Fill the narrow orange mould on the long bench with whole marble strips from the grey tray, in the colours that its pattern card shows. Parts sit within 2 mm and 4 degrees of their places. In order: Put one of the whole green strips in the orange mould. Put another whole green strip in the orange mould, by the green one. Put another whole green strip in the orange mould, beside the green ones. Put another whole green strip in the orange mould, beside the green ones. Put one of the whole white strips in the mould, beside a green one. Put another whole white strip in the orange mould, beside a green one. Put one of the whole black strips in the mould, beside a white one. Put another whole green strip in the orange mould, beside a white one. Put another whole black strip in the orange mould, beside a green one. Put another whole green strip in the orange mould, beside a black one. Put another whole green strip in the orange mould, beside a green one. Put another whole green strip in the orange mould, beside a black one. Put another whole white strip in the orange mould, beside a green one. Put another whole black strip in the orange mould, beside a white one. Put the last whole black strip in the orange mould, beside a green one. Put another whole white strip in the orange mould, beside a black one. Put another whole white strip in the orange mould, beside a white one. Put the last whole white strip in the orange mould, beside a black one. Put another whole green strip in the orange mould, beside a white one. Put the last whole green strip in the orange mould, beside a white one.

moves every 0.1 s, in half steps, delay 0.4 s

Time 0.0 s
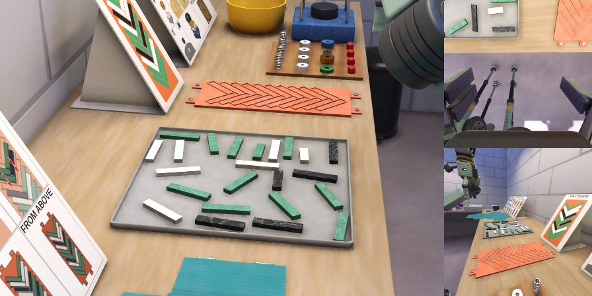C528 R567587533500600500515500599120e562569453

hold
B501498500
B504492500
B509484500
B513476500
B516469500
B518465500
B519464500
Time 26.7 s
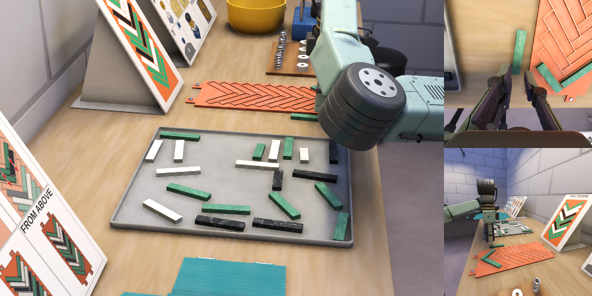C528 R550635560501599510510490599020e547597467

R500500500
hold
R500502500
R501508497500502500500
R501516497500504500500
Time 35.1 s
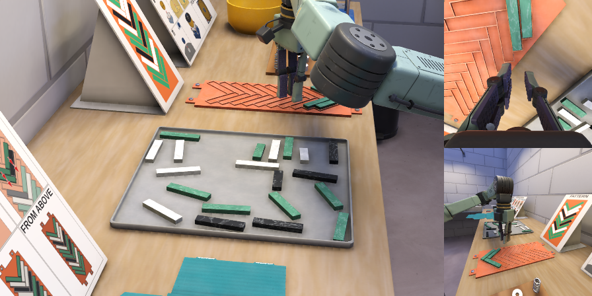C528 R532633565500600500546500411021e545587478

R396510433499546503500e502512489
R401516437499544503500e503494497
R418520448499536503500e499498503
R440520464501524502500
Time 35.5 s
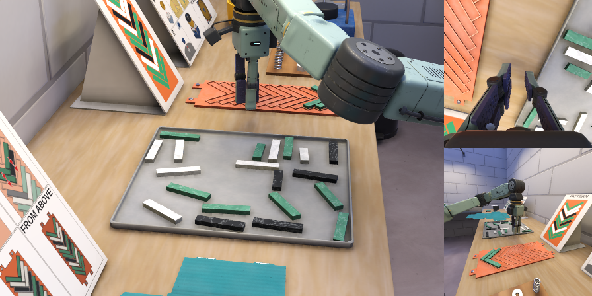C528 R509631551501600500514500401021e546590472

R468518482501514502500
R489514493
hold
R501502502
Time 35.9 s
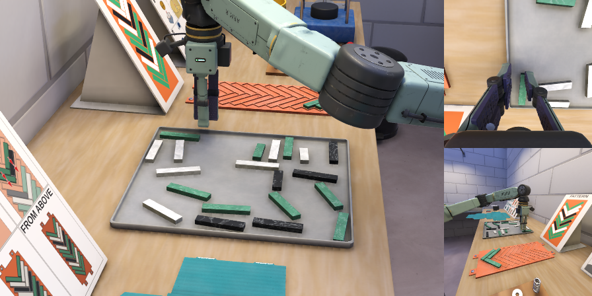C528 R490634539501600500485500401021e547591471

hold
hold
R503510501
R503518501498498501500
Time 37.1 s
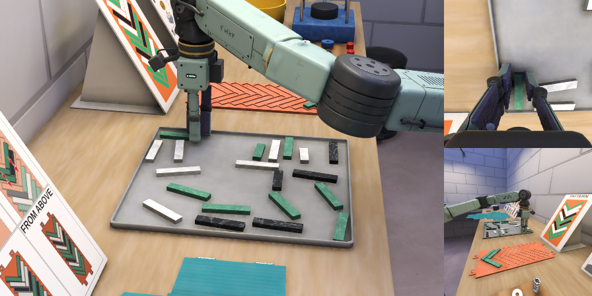C528 R488640537500600500482499402021e546595470

hold
hold
hold
hold
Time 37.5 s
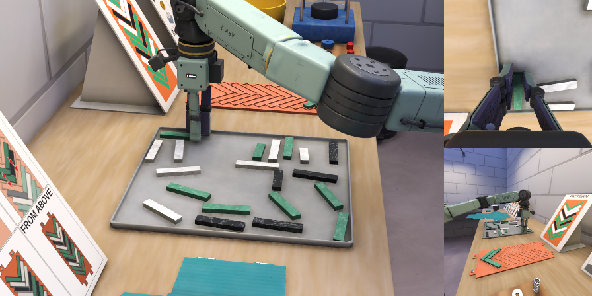C528 R488640537500600500482500402015e546595470

R500482500
R503468501500504500500
R510472509502518499500
R518484521501536497500
R528490532501560497500
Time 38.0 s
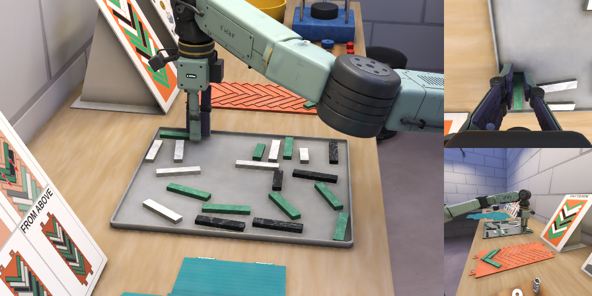C528 R488640537500600500482499402014e546595470

R538492542501578497500
R545492548501588497500e497486516
R546492552501590497500e497482520
R548490551501592497500
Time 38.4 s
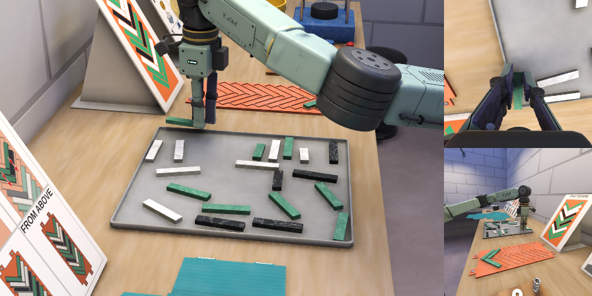C528 R491635540501600500463500407014e546592471

R548492551501594496500
R545494550501594496500e491490529
R548496551501594496500e492482532
R547496549499592496500
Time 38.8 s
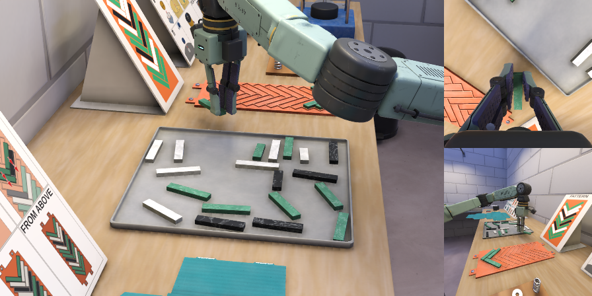C528 R500633551502600500413502450014e545591475

R545498550499592496500
R546500552499594496500e492486543
R548500551497594497500e496480542
R546500552497594499500e491496546
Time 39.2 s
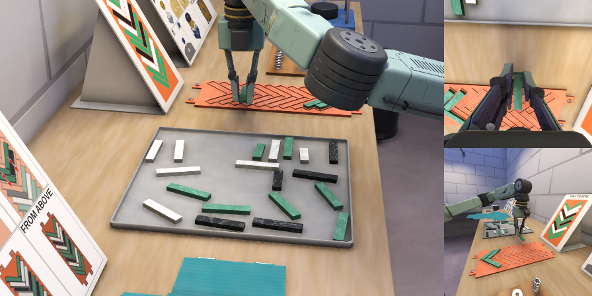C528 R511632562504600497402504519014e543589481

R543502550497594499500
R545504550497594499500e491504546
R548504551497594499500e498484543
R546504552497594499500e498488543
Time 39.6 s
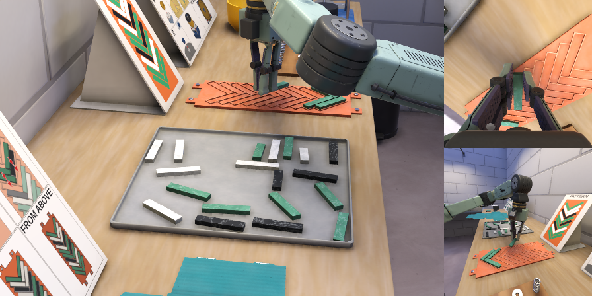C528 R521631573503600493438507578014e541587490

R545506550498592501500e495504544
R543508550498592501500
R543508549498588501500
R536508540501572502500
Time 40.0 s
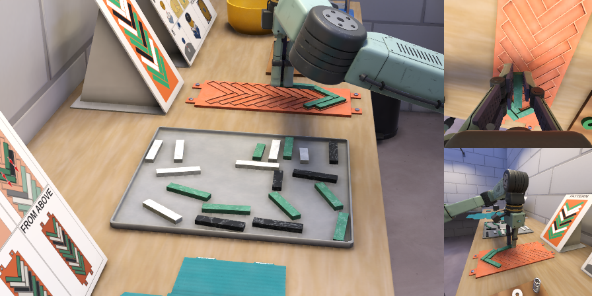C528 R531632585497599490506510599014e539587500

R527508529501552502500
R514508514500528500500
R504510505
hold
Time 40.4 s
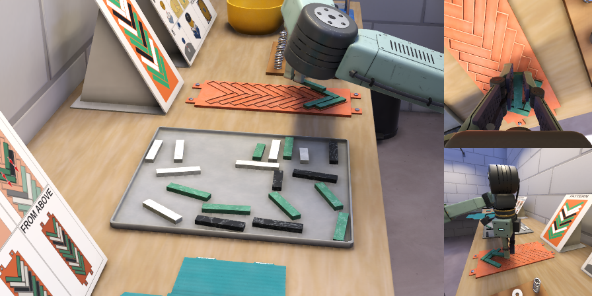C528 R541634595490599493567512573014e538589510

R499502498500500500500
hold
hold
R500510500
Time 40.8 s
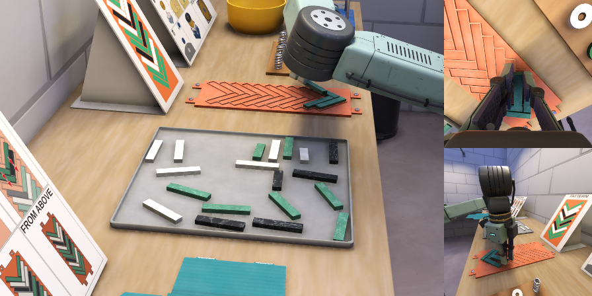C528 R543636598489599495579512560014e537591513

R500520500
R502518499497500499500
R503508497497500497500
R504506499500500494500e501496497
R503506501503500490500e502494493
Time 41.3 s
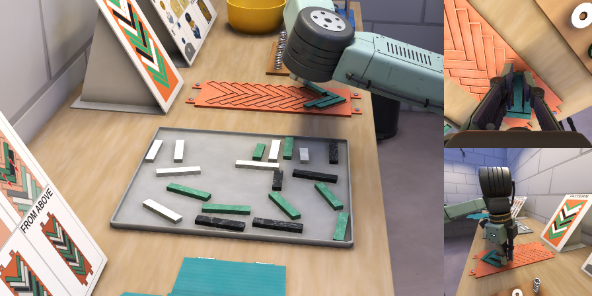C528 R543637598488599495579512560014e537591513

R498504501509500488500e502494480
R496504499512500485500
R496502499509500490500
hold
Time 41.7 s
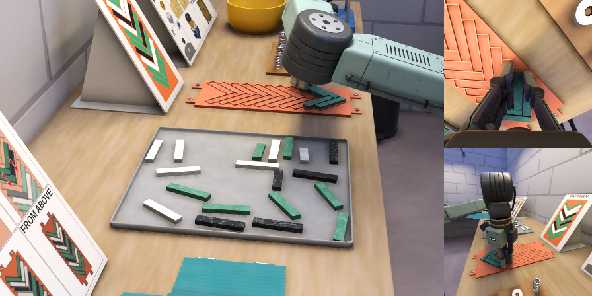C528 R544639598491599494579511560015e537592513

hold
R500502500501500502510
R500502500500500500507
hold
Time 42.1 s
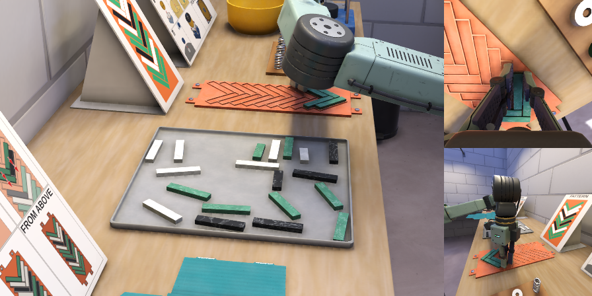C528 R543640598500600500580500560014e536593509

hold
R500498500
R500488500
R499476496500498500500
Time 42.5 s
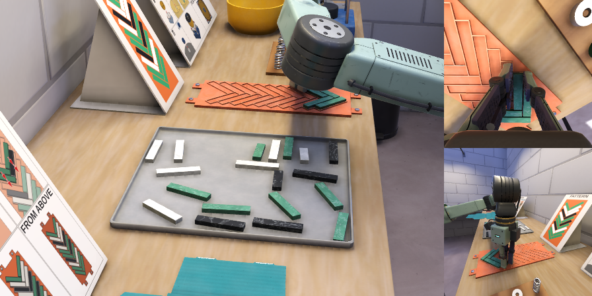C528 R543640598500600500580500560019e536593509

R490474478500494500500
R480478454500488500500
R470482428500482500500
R460482406500476500500
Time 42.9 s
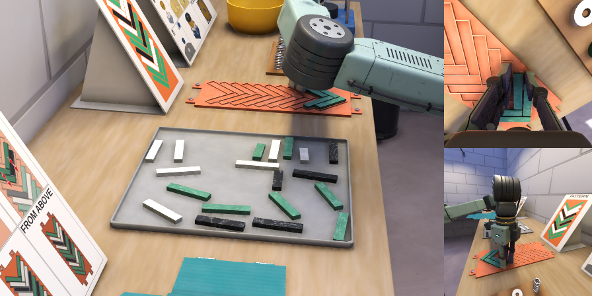C528 R543639598500600500580500560022e536592509

R456484393500472500500
R454486387500470500500
R454490387498470501500
R451494386497470499500e539500408
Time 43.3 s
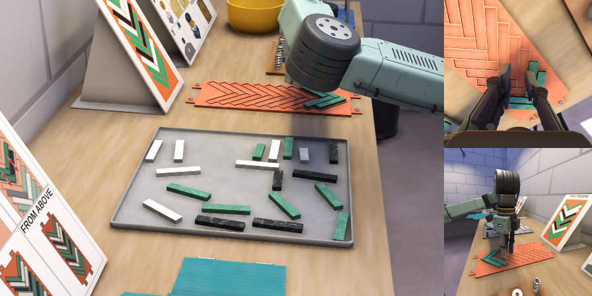C528 R539634588500600500575500567022e538591500

R452498388499472498500e549490411
R454502389500472500500e558476418
R454504389498470501500e556486425
R454508387498470501500e549502436
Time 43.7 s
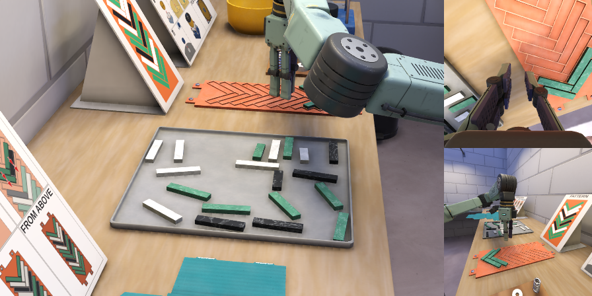C528 R529631564500600500558500581022e544591477

R451512386498470501500
R456514393498472501500
R462516410498476501500
R473518435500484500500
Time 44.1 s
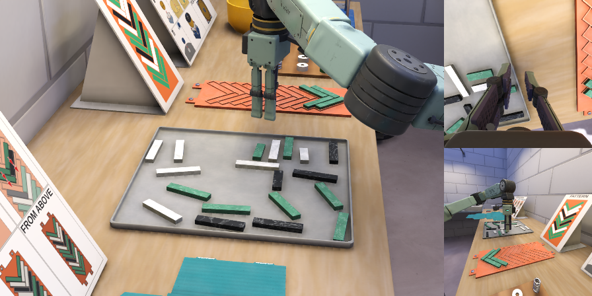C528 R519631539500600500539500592022e555588459

R487514469500492500500
R496512489
R500506500498500501500
hold
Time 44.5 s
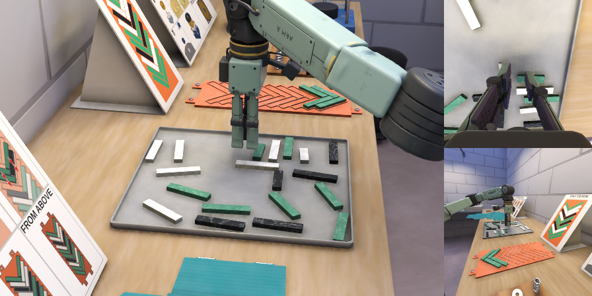C528 R509634516500600500518500598022e564592447

hold
hold
R498510501
R496520501500502500500
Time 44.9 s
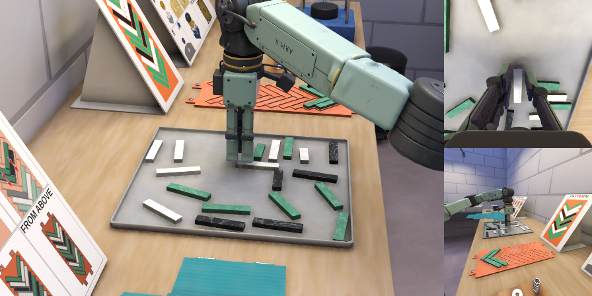C528 R507637512500600500515500599022e566593445

R496518501
R497512499
R499506498
hold
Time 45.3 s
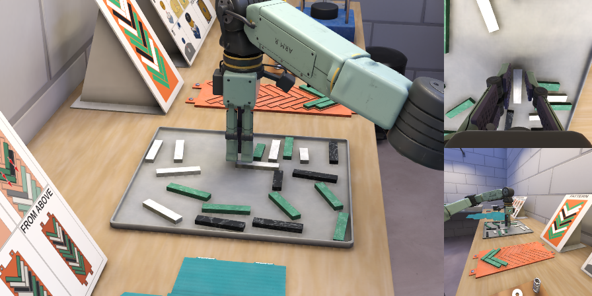C528 R507637512500600500515500599022e566594445

hold
R500500500500500500479
hold
hold
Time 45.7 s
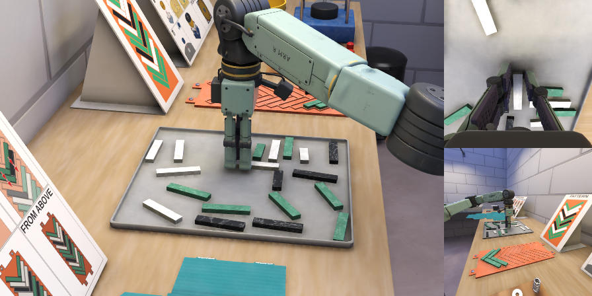C528 R507640512500600500516500599022e565595445

hold
hold
hold
hold
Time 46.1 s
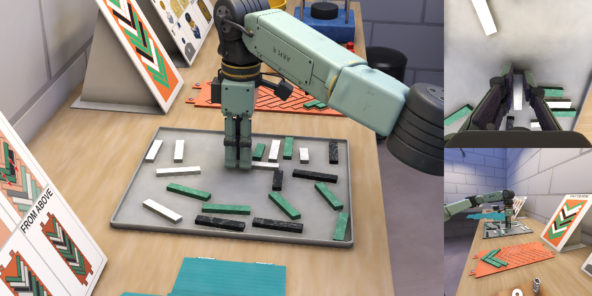C528 R507640512500600500516500599015e565595445

hold
R501482502
R501466504
R508468523498506501500
R517482547498512501500
R526486574496520501500
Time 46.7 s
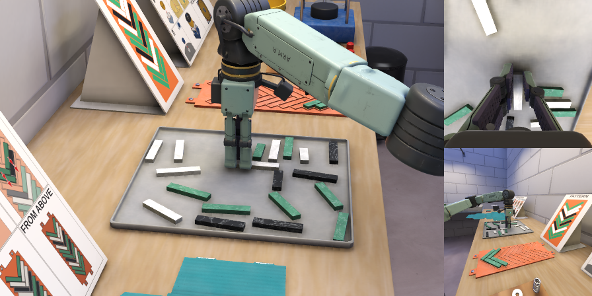C528 R507640512500600500516500599014e565595445

R533486592496524501500
R538488607497526503500
R541492615497528503500
R540494613498530501500
